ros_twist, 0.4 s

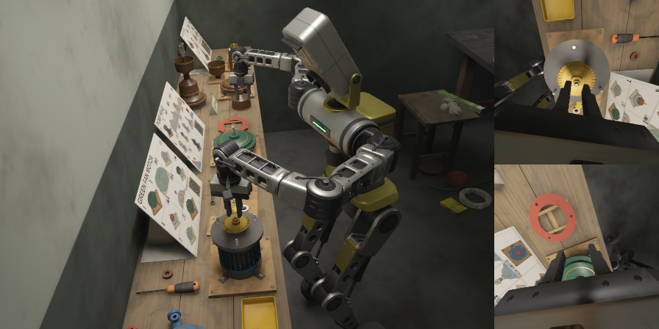R 91 -697 190, 1 0 -100, -85 52 0, 44. L 459 93 241, 0 0 -100, 78 -63 0, 21. Base. Camera 745 992 1064, -29 -77 -57, -91 40 -8

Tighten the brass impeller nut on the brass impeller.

right_twist: {linear: {x: 0.000, y: 0.000, z: 0.000}, angular: {x: 0.00, y: 0.00, z: 0.00}}
right_gripper: {position: 0.044}
left_twist: {linear: {x: -0.001, y: -0.001, z: -0.039}, angular: {x: 0.00, y: 0.00, z: 0.03}}
left_gripper: {position: 0.021}
cmd_vel: {linear: {x: 0.000, y: 0.000}, angular: {z: 0.000}}
